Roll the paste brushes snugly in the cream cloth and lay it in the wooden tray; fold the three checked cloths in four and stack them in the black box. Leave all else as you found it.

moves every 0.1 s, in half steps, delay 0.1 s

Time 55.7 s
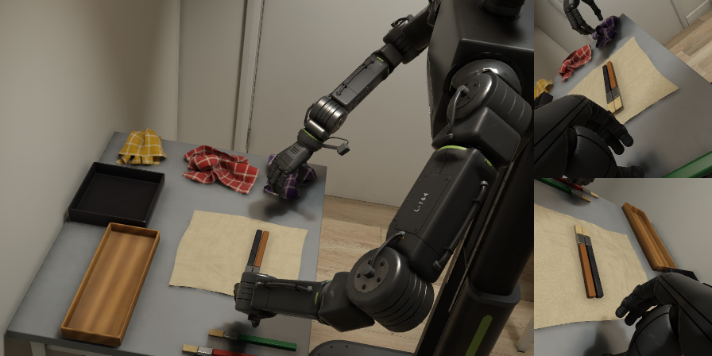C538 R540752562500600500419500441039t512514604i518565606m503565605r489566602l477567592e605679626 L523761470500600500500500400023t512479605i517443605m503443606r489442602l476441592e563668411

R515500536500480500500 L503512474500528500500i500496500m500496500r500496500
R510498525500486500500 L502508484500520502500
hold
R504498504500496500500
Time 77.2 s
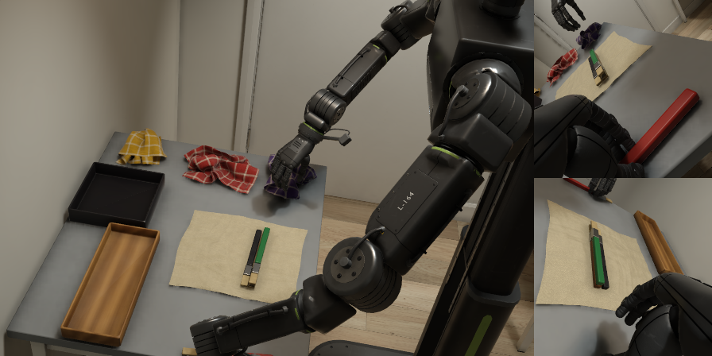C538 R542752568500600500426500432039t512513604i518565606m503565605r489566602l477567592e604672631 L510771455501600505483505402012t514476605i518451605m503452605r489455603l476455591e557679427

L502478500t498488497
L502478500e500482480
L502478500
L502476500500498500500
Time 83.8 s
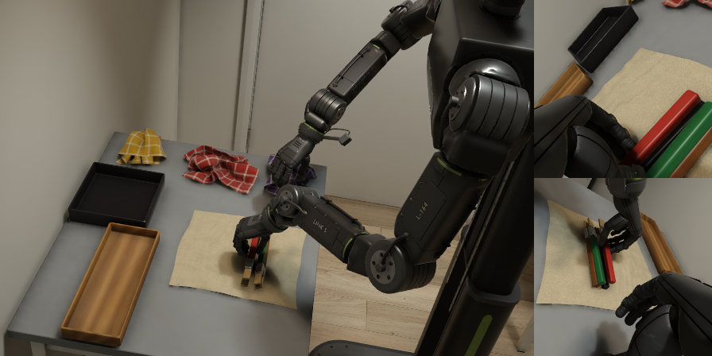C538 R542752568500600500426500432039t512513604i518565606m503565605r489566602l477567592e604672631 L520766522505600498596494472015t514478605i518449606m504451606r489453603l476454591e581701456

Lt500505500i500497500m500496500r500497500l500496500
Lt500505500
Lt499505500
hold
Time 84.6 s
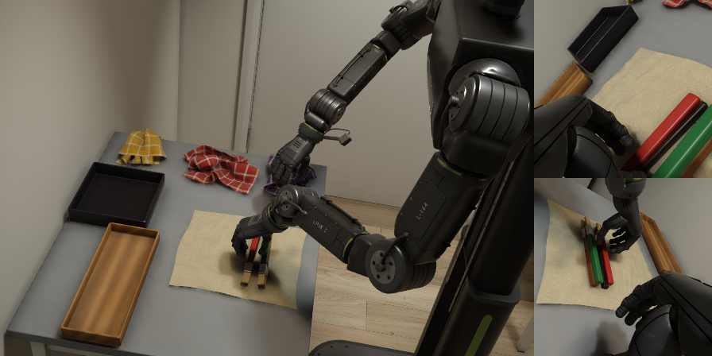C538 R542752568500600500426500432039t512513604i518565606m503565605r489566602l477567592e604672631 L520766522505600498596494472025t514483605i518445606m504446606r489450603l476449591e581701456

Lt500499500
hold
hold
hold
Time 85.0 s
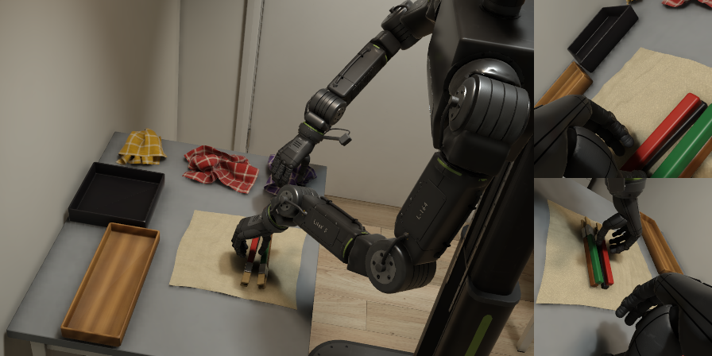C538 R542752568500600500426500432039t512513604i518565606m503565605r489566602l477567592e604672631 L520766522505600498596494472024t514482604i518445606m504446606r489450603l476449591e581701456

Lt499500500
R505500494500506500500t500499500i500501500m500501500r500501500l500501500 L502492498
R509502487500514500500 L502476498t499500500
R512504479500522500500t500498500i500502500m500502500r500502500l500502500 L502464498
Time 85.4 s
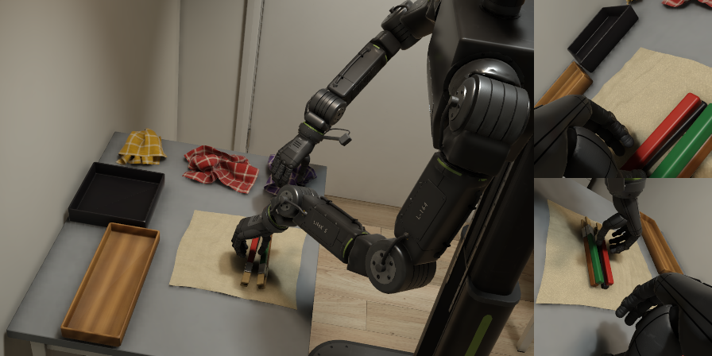C538 R542752568500600500426500433039t512513604i518565606m503566605r489566602l476567592e604672631 L520766522505600498596494472024t513482604i518445606m504446606r489450603l476449591e581701456

R515506473500528500500 L502460496t500498501i500499500m500498500r500496500l500496500
R513508469500532500500 L505466490502500502500t500498500i500497499m500496499r500492499l500492500
R514510463500536500500 L508474483t500498500i500497500l500492500
R512512457500538502500 L515480467502500504500t500500499i500496500m500496500r500494500l500493500
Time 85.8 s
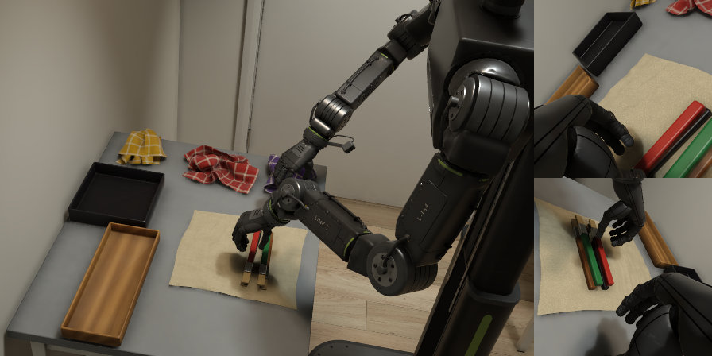C538 R544753564500600500418500443043t512512604i518567606m503567605r489568602l476569592e609678627 L520760522505600498596495472024t513481605i518444605m504444605r489446602l476445591e582701454

R513514451502538502500 L525486450t500501500
R512514445502538502500 L534488437501498506500t500503500i500497500m500497500r500497500l501496500
R512514443502538500500e536556425 L542490426
R512514445500540500500e532550425 L546492424501498506500t500504500i500497500m500497500r500496500l500496500
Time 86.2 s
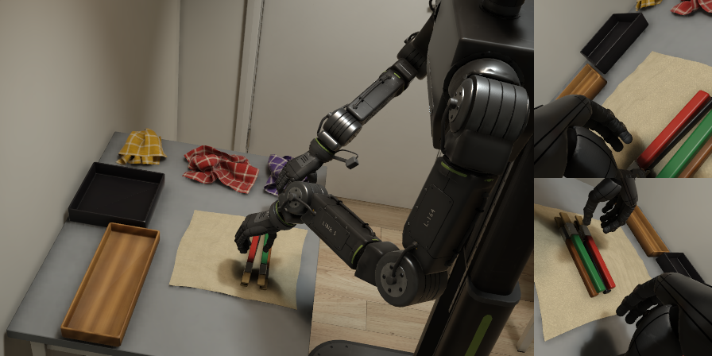C538 R545755557500600500408500461043t512512604i518567606m503568605r489568602l476569592e616687618 L523758516503600499596497472028t513481605i518440606m504440605r489440602l477438591e585700447

R511514451500538500500e532546425 L547496430r500497500
R508516459500536500500e529538427 L546498440502498504500t500503500i500497500m500497500r500497500l500497500
R507516467500530500500e525532434 L545502450500498502500
R507514471500526500500e520524444 L544508458500496502500t500503500i500497500m500497500r500497500l500497500
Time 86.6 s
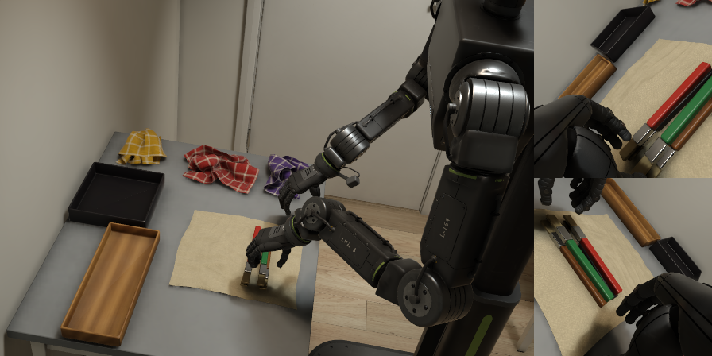C538 R547758549500600500402500481043t512512604i518567606m503568605r489568602l476569592e621694606 L530757505500600500596500473035t513485604i518437606m504437605r489436602l477434591e593698436

R507514475500524500500 L544514464l500498500
R506514479502522500500 L545520468500496500500t500503500i500497500m500497500r500497500l500497500
R506516482500520500500 L547526473500496500500e532490479
R503512488500516500500 L540524480
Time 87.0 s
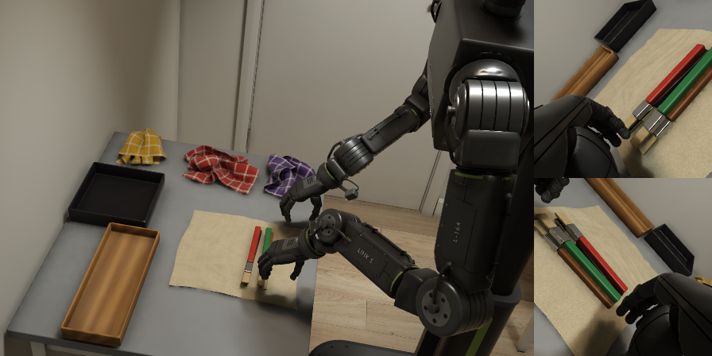C538 R548760545500600500400500495043t512512604i518567606m503568605r489568602l476569592e624698598 L537759499499600500597501475041t513488605i518434606m504434605r489433602l477431591e599696431

R503508494500512500500 L527516489
hold
hold
R500500500
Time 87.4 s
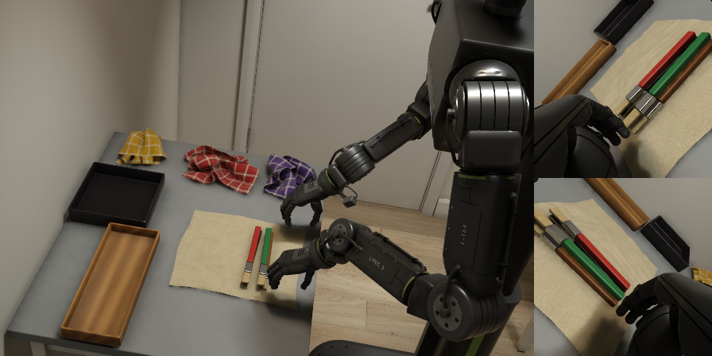C538 R548762544500600500400500502043t512512604i518567606m503568605r489568602l476569592e625699594 L541762496499600500597501476043t513489605i518433606m504433605r489432602l477430591e602695429

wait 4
R500500500
hold
R500500498
hold
hold
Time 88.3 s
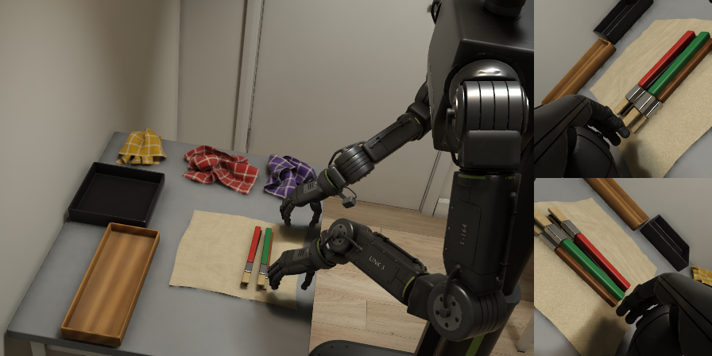C538 R548762543500600500400500503043t512512604i518567606m503568605r489568602l476569592e625699593 L542762496500600500597500476043t513489605i518433606m504433605r489432602l477430591e602695429

hold
hold
R504494519500492502500 L493492513500498500500t500503500i500497500m500497500r500497500l500498500
R506488537500486502500t500501500i500499500m500499500r500499500l500499500 L483486526500496500500t500502500i500498500m500498500r500498500
R507484549500480500500 L476482536t500505500i500495500m500495500r500495500l500495500
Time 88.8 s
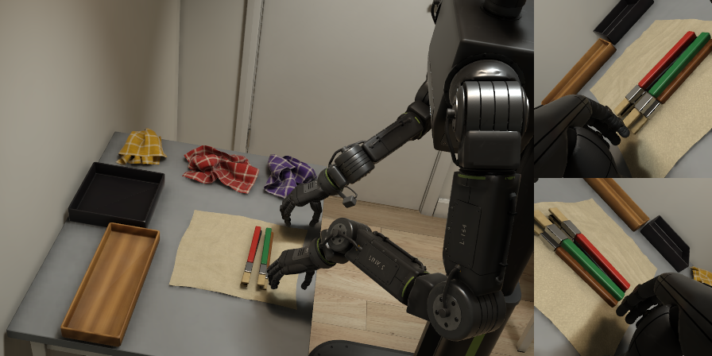C538 R548761544500600500400500501043t512512604i518567606m503568605r489568602l476569592e625699594 L541761497500600500597500477046t513490605i518431606m504431605r489431602l477429591e602695429

R507484553500478500500 L474482542500496500500t500502500i500498500m500498500r500498500l500498500
R507486549500478500500m500499500r500499500 L472486541500496500500t500506500i500494500m500494500r500494500l500496499
R508488545500478500500t500501500i500499500r500499500l500499500 L470488541500494500500t500503500i500498500m500498500r500498500l501500500
R506490539500478500500m500499500 L470492541500494500500t500507500i500494500m500494500r500494500l501497499
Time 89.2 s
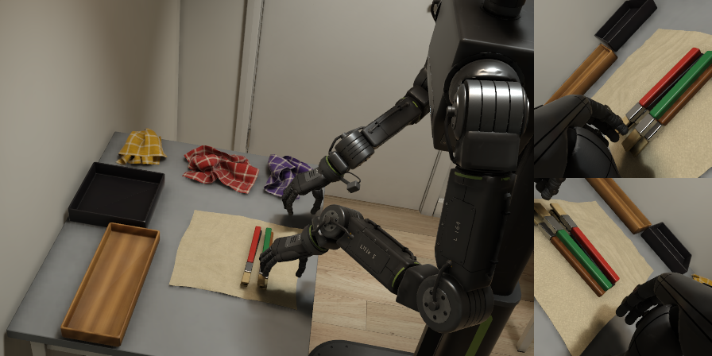C538 R549759552500600500400500491041t512512604i518566606m503567605r489567602l476568592e625695604 L537759502500600500598500479053t512493605i518427606m504427605r489427602l477425591e599697434

R505492535500478500500 L470494543t500503500i500497500m500497500r500497500l501500500
R505496531500482500500 L467498547500496500500t500505500i500495500m500495500r500495500l500497499
R505498527500486500500 L465502551
R504498520500488500500 L464508555t500503500i499497500m500497500r500497500l500497499
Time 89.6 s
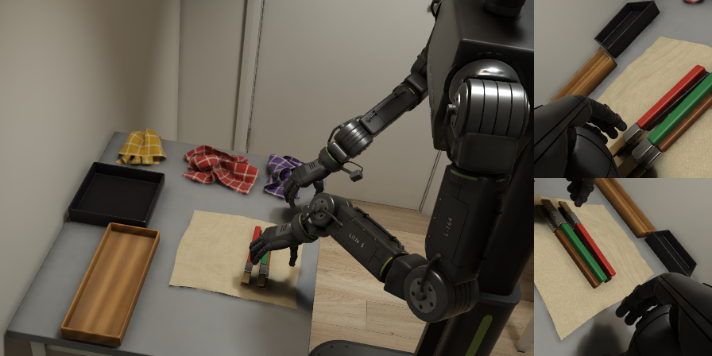C538 R550758558500600500402500478040t512513604i518566606m503566605r489566602l476568592e623690612 L532759510500600500598500482066t512500605i518421606m504421605r489421602l477422591e596700442

R504498519500488500500 L464512555500498500500t500502500i499498500m500497500r500498500l500497499
R503498514500488500500 L469516547m500498500l500497499
R503500510500490500500 L476518538500498500500l499498499
L486520523
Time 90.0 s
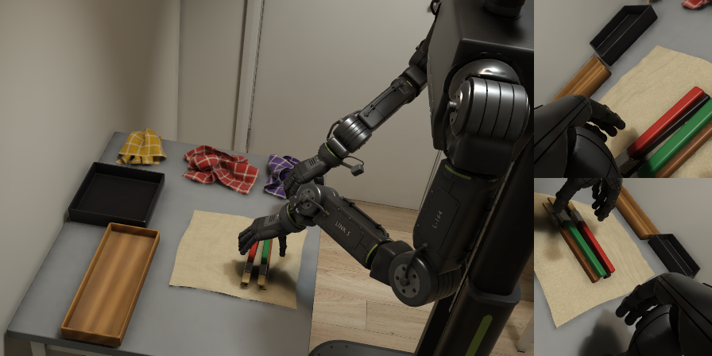C538 R550758561500600500404500472040t512513604i518566606m503566605r489566602l476568592e622687617 L526761518500600500599500483071t512503605i517419606m504418605r489418602l477418589e591702451

L493522511
L500528502l500498499
R502498498 L502530498e495500506
L502532498e493500505
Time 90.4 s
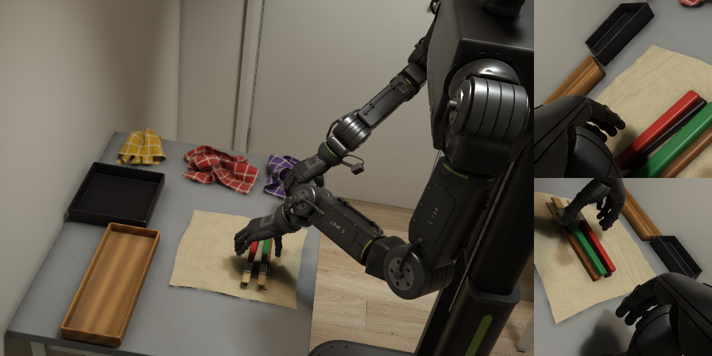C538 R550758561500600500405500470040t512513604i518566606m503566605r489566602l476568592e622686618 L524765521500600500599500483072t512503605i517419606m504418605r489418602l477420590e590703456

L502530498e495500506
L502526498e497500508
L500518498e499500506
Le500500504
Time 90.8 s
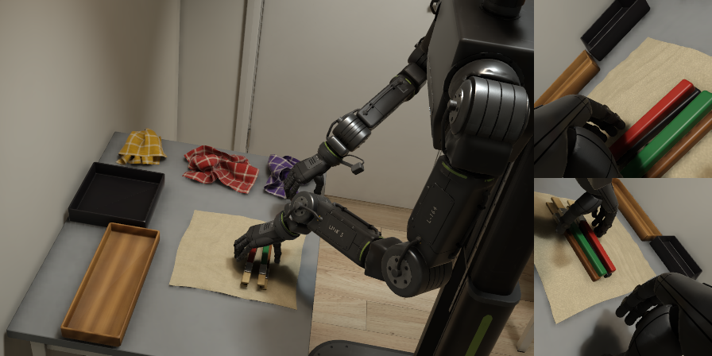C538 R550758561500600500405500470040t512513604i518566606m503566605r489566602l476568592e622686618 L524769521500600500599500483072t512503605i517419606m504418605r489418602l477420590e589703457

hold
hold
L502500500
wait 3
L502498498
hold
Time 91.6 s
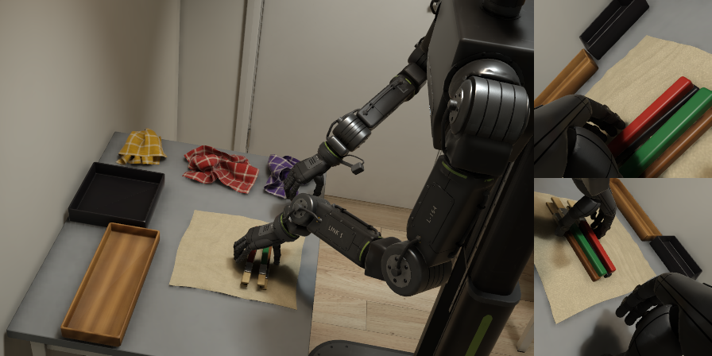C538 R550758561500600500405500470040t512513604i518566606m503566605r489566602l476568592e622686618 L524770521500600500599500483072t512503605i517419606m504418605r489418602l477420590e589703457

hold
R502498496
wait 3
Lt500498500i500501500m500502500r501502500l499500500
Lt500497500i501500500m500501500
Lt500492501i500503500m500502500
Lt501500500i500499500m500501500l500498499
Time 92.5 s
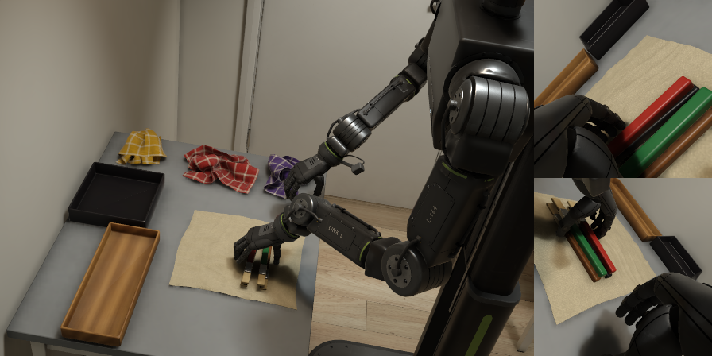C538 R550758561500600500405500470040t512513604i518566606m503566605r489566602l476568592e622686618 L524770521500600500599500483069t512501605i517419606m504419605r490420602l477421590e589703457

Lt500496500i500501500m500502500r500502500l500499500
Lt500501499m500502500
Li500503499m500503500
Lt500499500i500499500m500501500
Lt500493500i500502500m500503500r500503500l500503501
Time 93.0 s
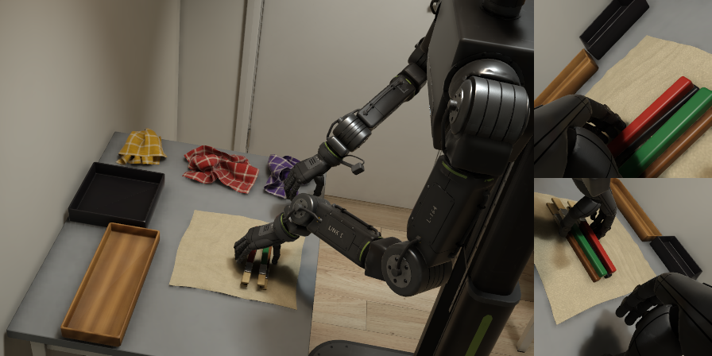C538 R550758561500600500405500470040t512513604i518566606m503566605r489566602l476568592e622686618 L524770521500600500599500483063t513498604i518422605m504423605r490422602l477421590e589703457

Lt500498500i500504500
Lt500497500i500503500m500501500l500502501
Lt500502500i500502500m500501500
Lt500499500i500502500m500503500r500502500l500502501
Lt500498500i500501500m500501500r500503500
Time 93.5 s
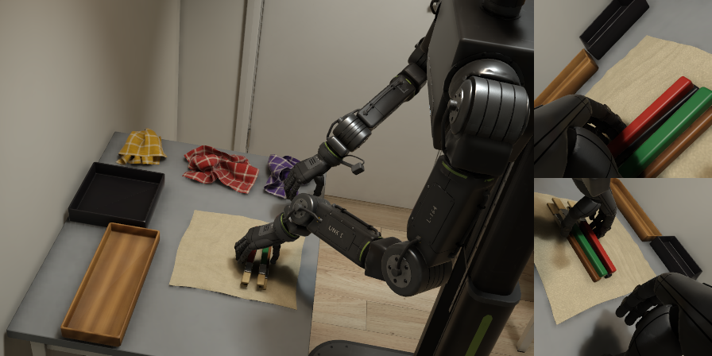C538 R550758561500600500405500470040t512513604i518566606m503566605r489566602l476568592e622686618 L524770521500600500599500483057t513495605i518425606m504425605r490425602l477424591e589703457

Lt500492500i500503500m500501500
Lt499500500i500499500
Lt500496500i500502500m500502500r499503500l500503500
Lt500501500r499502500l500501500
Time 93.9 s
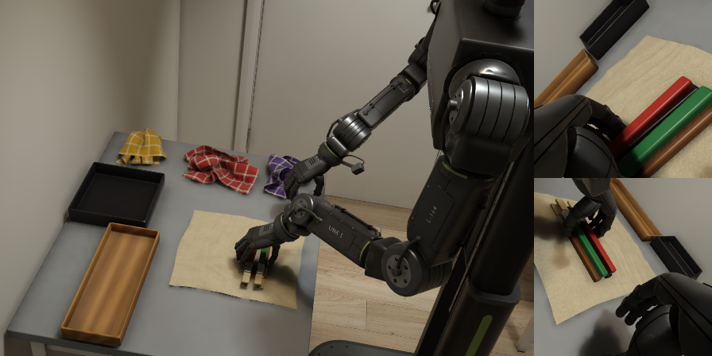C538 R550758561500600500405500470040t512513604i518566606m503566605r489566602l476568592e622686618 L524770521500600500599500483052t512491605i518426606m504426605r490428602l477426592e589703457

Lt500499500i500501500m500501500r500502500l500501500
Lt500494500i500503500m500502500
Lt500498500i500504500m500505500r500503500l500503500
Li500504500
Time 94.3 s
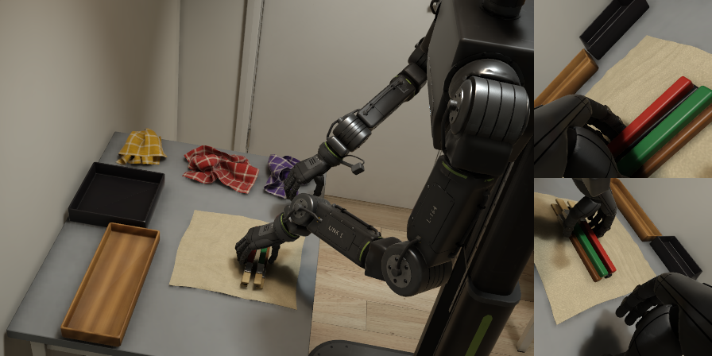C538 R550758561500600500405500470040t512513604i518566606m503566605r489566602l476568592e622686618 L524770521500600500599500483046t512488605i517429606m504429605r490430602l477428592e589703457

Lt500498500i500501500m500501500
Lt501493499i500503500m500501500
Lt500499500m500503500r500503500l500501500
Lt500499500m500502500l500503500
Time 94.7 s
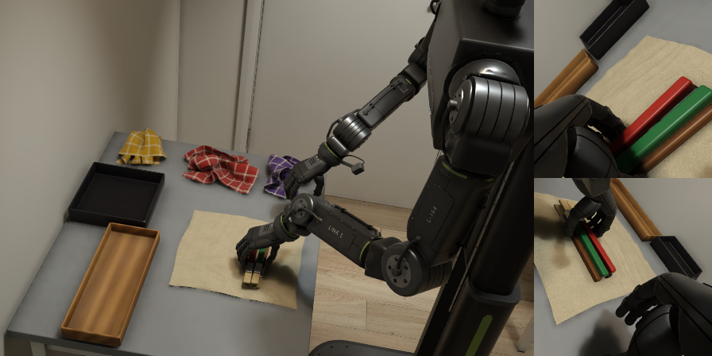C538 R550758561500600500405500470040t512513604i518566606m503566605r489566602l476568592e622686618 L524770521500600500599500483041t513486605i517432606m504431605r489432602l477430592e589703457

Lt500495499i500504499m500503499r500504500l500505500
Lt500492499i500505500m500503500
Lt500500501i500502500m500502500l500500499
Lt500501500r500504500l500504500
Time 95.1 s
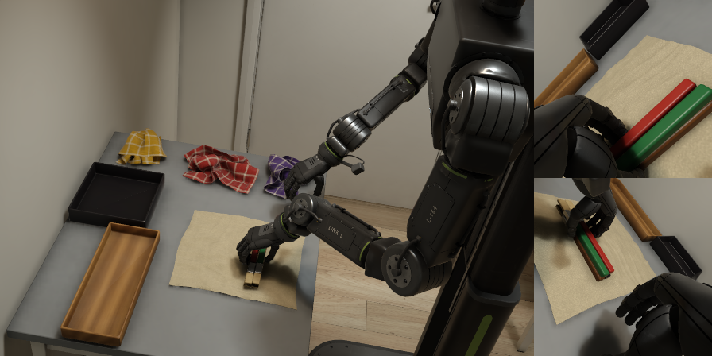C538 R550758561500600500405500470040t512513604i518566606m503566605r489566602l476568592e622686618 L524770521500600500599500483033t513481604i517436605m504435605r489436602l477435592e589703457

Lt500503500m500502500r500503500l500502500
Lt500498500i500502500m500501500l500502500
Lt500493499i500504500m500501500
Lt501490498i500505499m500501499
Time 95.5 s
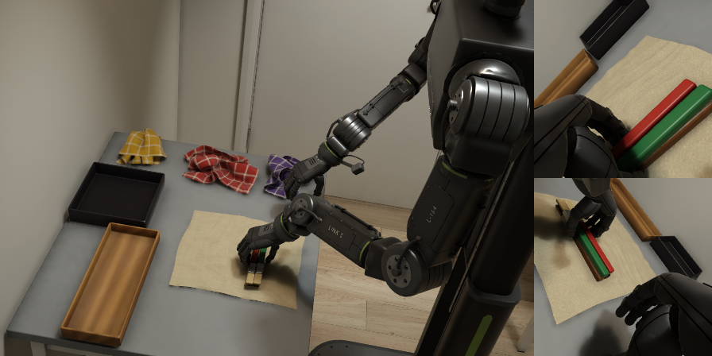C538 R550758561500600500405500470040t512513604i518566606m503566605r489566602l476568592e622686618 L524770521500600500599500483033t513482604i517437605m504437605r489439602l477437592e589703457

Li500505499m500502499r500504500l500503500
Li500505499m500502500r500502499l500504500
Lt500493499r500503499
hold
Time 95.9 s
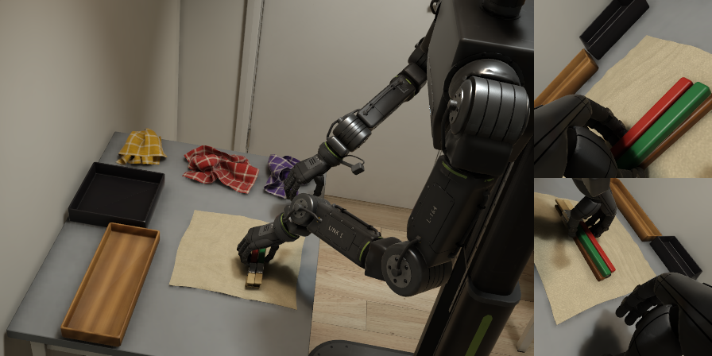C538 R550758561500600500405500470040t512513604i518566606m503566605r489566602l476568592e622686618 L524770521500600500599500483029t513480604i517438605m504438605r489440602l477440592e589703457

Lr500501500
Lt499502500i500502500m500502500r500499500l500497500
hold
Li500503500m499503500r501500500
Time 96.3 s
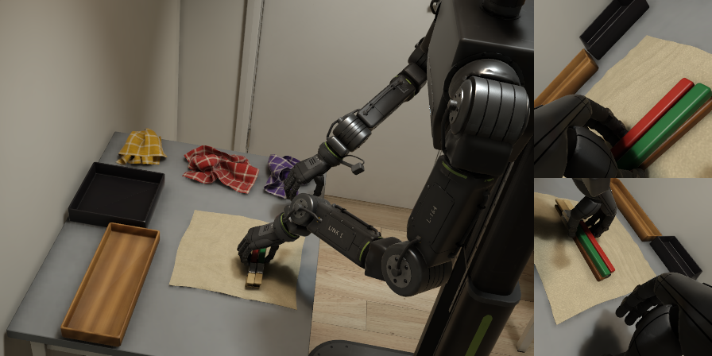C538 R550758561500600500405500470040t512513604i518566606m503566605r489566602l476568592e622686618 L524770521500600500599500483030t513482604i517438605m504438605r489439602l477440592e589703457

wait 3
Lt500498500
L502500496i501502500
Lm501501500
Lt500497500
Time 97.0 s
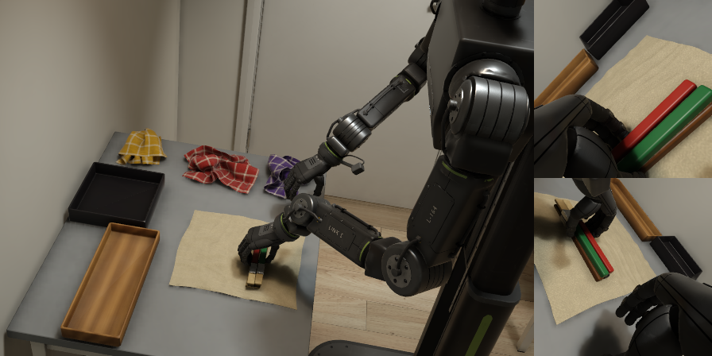C538 R550758561500600500405500470040t512513604i518566606m503566605r489566602l476568592e622686618 L524770521500600500599500483031t512483604i517440605m503440605r490439602l477438592e589703457

L502498498i500502500
hold
Lt500496500
hold
Lt500499500i499499500m500498500r499498500l500497500
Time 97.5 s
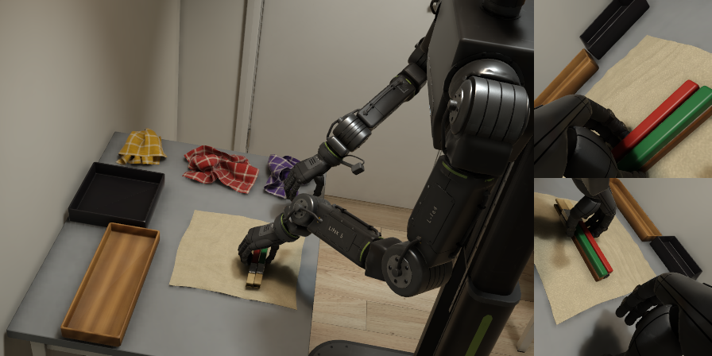C538 R550758561500600500405500470040t512513604i518566606m503566605r489566602l476568592e622686618 L525770520500600500599500483030t513483605i518440606m504440606r490439602l477438592e589703457

Li499498499
Lm500497499r500498500
Lm500499499
Lt500500499m500499500
hold
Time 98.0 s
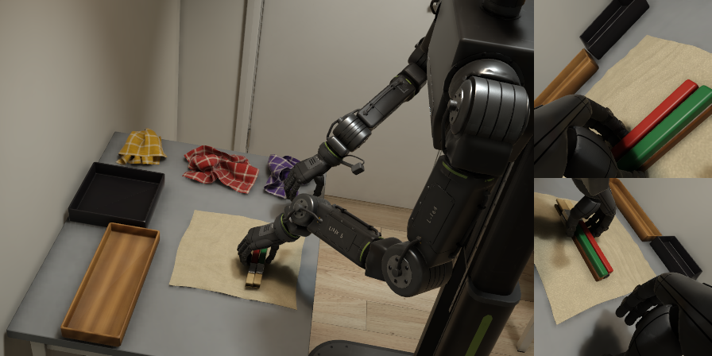C538 R550758561500600500405500470040t512513604i518566606m503566605r489566602l476568592e622686618 L525770520500600500599500483032t513483605i517438605m504437605r489437602l476435592e589703457

Lt500503499i500497500m500498500r500497500l500498500
Lt500503500m500498500
Lt500503500
hold
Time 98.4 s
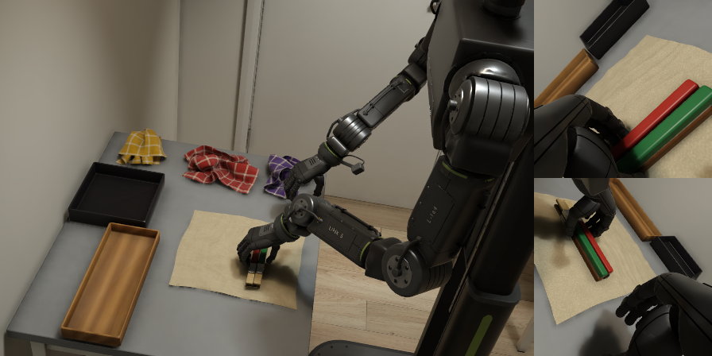C538 R550758561500600500405500470040t512513604i518566606m503566605r489566602l476568592e622686618 L525770520500600500599500483036t512485604i517436605m504436605r490435602l476434592e589703457

Rt500501500i500499500m500499500r500499500 L502494498
R502500498500502500500 L502486498
R501500494500504500500t500503500i500498500r500498500l501499500 L502476498
R501500492500506500500t501507499i500496499m500498499 L502464498
R499500488500506500500t500501500i500498500m500499500r500498500l500498500 L502460496
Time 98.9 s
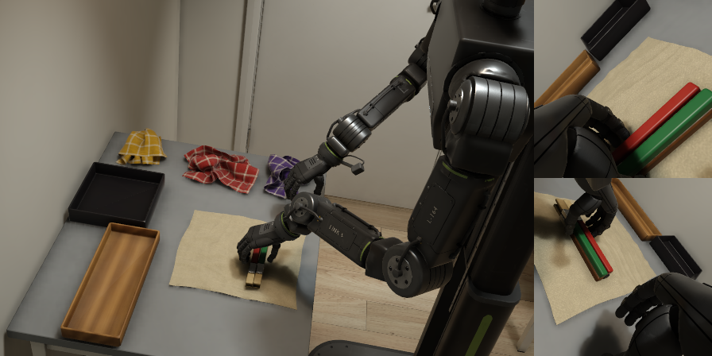C538 R550758561500600500404500471038t513514604i518565606m503565605r489565603l477567592e622687617 L525769520500600500599500483038t512486604i517435605m504435605r490434602l476433592e589703457

R499502486500506500500m500499500 L502462496
R498504482500510500500t500498500m500499500l500498500 L505472488t500497500i500501500r500501500
R498504476500514500500m500499500 L510482479t501492500i500503500m500502500
R497506466500520500500t500502500i500498500r500499500 L522492462500502502500t500499500i500500501m499500500r500502500l500502500
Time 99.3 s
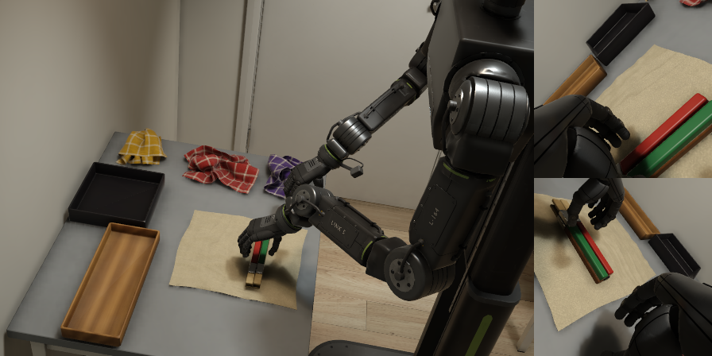C538 R550759559500600500403500474034t513516604i518563606m503563605r489564603l477565592e622688615 L525763520500600500599500483038t512486604i517435605m504435605r490434602l476433592e590703455

R494508457502524500500t500506500i500496500m500499500 L534498443t500496500i500502500m500502500e524490438
R493510451502526500500t500501500i500499500r500498500l500499500 L545502428500504500500t500502500m500502500r500502500l501502500
R491512447502526500500m500499500e503536428 L552504419t500498500m500501500r500502500
R491514449500526502500t500499500i500501500m500498500l500498500 L552504421500504500500t500493499i500504500m500501500r500503500l500502500
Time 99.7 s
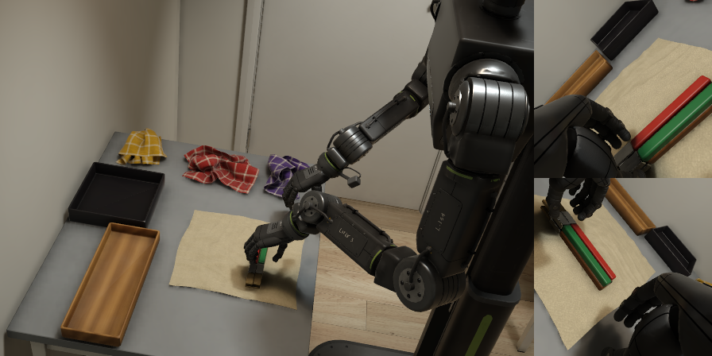C538 R549760554500600500401500486029t513519604i518560606m503562605r489563603l477564592e624694606 L529762513499600500598501482031t513481604i517437605m503437605r490436602l477435592e593701447

R492516455500524502500l500499500 L545504432t500501500i500499500r500502500
R495518465500522500500 L537506447t500497500i500502500m500502500
R498518476 L528508465500502500500t500504501i500500501
R500518482500510500500 L520512478i500501500
